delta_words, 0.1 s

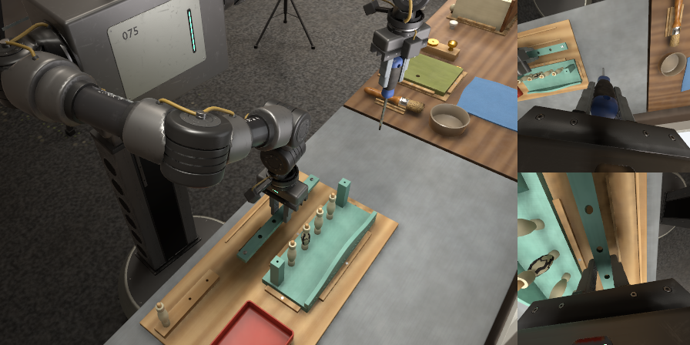R 36 864 658, 0 100 1, -79 -1 61, 25. L 280 603 828, 0 100 0, 89 -1 46, 32. Base. Camera 925, -1 74 67, 100 2 0

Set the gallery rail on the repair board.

R right 1 down 18 tipaway 0 close 25 L right 0 close 32 B500500500
